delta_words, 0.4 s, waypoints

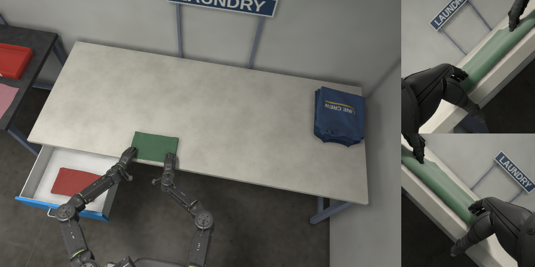R -153 1670 653, 0 89 46, 1 -46 89, 81, tips 13 -10 103, 18 89 104, 4 90 105, -10 89 101, -24 87 86. L -356 1670 685, 16 89 43, -31 46 -83, 81, tips 12 9 103, 18 -89 104, 3 -89 105, -10 -89 102, -23 -87 86. Base. Camera 2467, 2 89 45, 100 -2 0

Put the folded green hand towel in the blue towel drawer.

R right 44 down 1 near 9 tipaway 0t500501500i499492502m500497501r500499501 L right 45 down 2 near 9 tipaway 0t500500500i500503500m500502500r500500501l500499500 B500500500
